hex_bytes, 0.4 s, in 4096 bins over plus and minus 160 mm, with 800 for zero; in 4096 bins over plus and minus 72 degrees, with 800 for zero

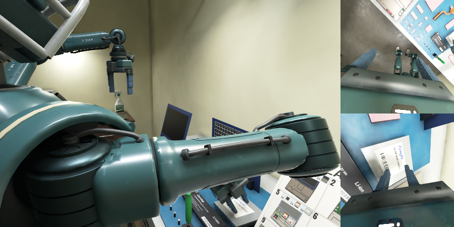R 227 437 583, 47 86 18, 81 -50 30, 40. L -207 84 833, 0 100 0, 78 0 -63, 110. Base. Camera 490, 0 21 98, 100 1 0

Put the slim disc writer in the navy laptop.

8027EE830800800800A33800800800800800800000800800800
